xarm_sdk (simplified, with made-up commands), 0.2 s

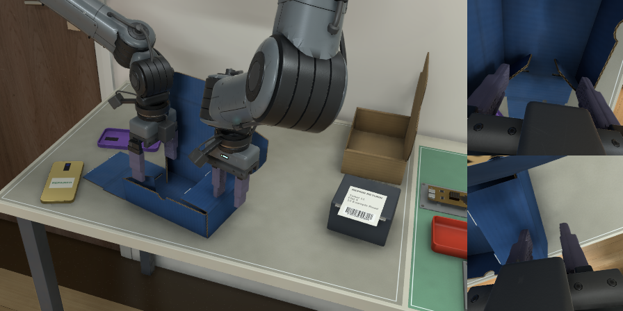R 116 -85 880, 1 2 -100, -18 -98 -2, 40. L 148 106 875, -1 2 -100, -98 18 1, 94. Base. Camera -644 -406 1540, 76 32 -57, 40 -91 3
right.set_servo_cartesian([115.7, -85.5, 880.0, -178.6, -0.1, -10.6])
right.set_gripper_position(359)
left.set_servo_cartesian([147.8, 106.1, 875.4, 179.5, 1.0, -100.2])
left.set_gripper_position(848)
base.move(0.0, 0.0, 0.0)

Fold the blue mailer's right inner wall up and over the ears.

right.set_servo_cartesian([116.8, -83.4, 877.0, -179.3, -0.1, -9.6])
right.set_gripper_position(89)
left.set_servo_cartesian([147.6, 106.3, 865.5, 179.5, 0.9, -100.1])
left.set_gripper_position(850)
base.move(0.0, 0.1, 0.0)
